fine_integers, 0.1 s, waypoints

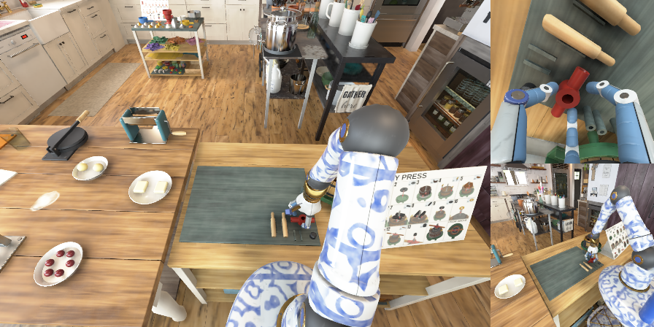R 431 -70 33, 0 0 -100, 100 -2 0, 49, tips 0 -33 147, 29 16 146, -28 16 147. Base. Camera 19 153 795, 68 1 -74, 2 -100 0
43106,-6986,3289,22467,21926,3,4927,0,-3276,14661,2856,1649,14645,-2798,1587,14658,0,0,0

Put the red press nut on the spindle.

43111,-7032,3218,22466,21924,6,4435,0,-3338,14749,2456,1449,14645,-2487,1435,14659,-5,3,1
